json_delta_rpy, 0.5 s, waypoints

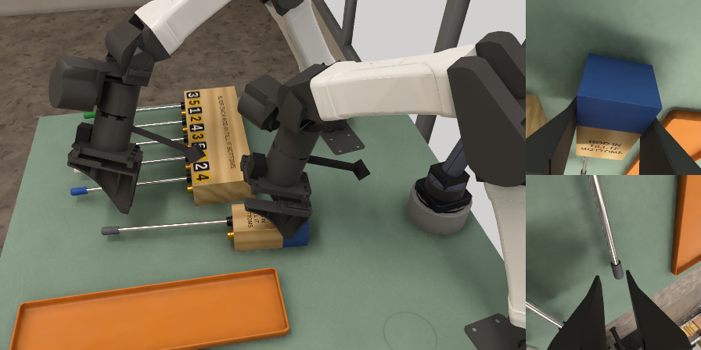R 502 -147 65, 40 29 -87, 22 89 39, 26. L 262 -49 36, 31 -5 -95, 25 97 3, 60. Camera 484 444 638, -25 -69 -68, -94 35 0

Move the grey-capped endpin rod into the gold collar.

{"right": {"position": {"x": 1.7, "y": 15.7, "z": -28.3}, "rotation": {"roll": 1.8, "pitch": -1.1, "yaw": -0.3}}, "left": {"position": {"x": -0.1, "y": 0.1, "z": 0.2}, "rotation": {"roll": 0.1, "pitch": 0.0, "yaw": 0.0}, "grip": 0.67}}
